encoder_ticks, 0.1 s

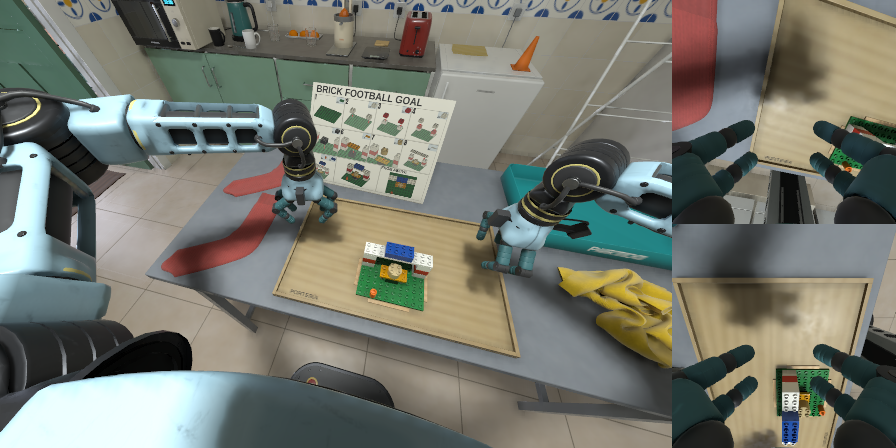R joints 109 60 -110 114 -82 83 51, 435 -239 134, 0 2 -100, -100 -1 0, 54, tips 19 -35 118, 19 35 118, -19 35 117, -19 -35 118. L joints 107 48 -107 112 -81 82 -14, 439 166 136, 0 0 -100, 25 -97 0, 54, tips 19 35 118, 19 -35 118, -19 -35 118, -19 35 117. Torso joints 655. Base. Camera 126 18 547, 59 15 -79, 24 -97 0
3292,2736,797,3347,1115,2991,2627,54,19,-35,118,19,35,118,-19,35,117,-19,-35,118,3262,2589,836,3320,1124,2979,1894,54,19,35,118,19,-35,118,-19,-35,118,-19,35,117,655,0,0,2048

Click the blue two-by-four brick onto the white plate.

3298,2806,794,3333,1099,3016,2550,54,19,-34,117,19,36,118,-19,35,117,-19,-35,117,3262,2589,835,3319,1123,2979,1893,54,19,34,118,19,-35,118,-19,-35,117,-19,35,117,655,0,0,2048
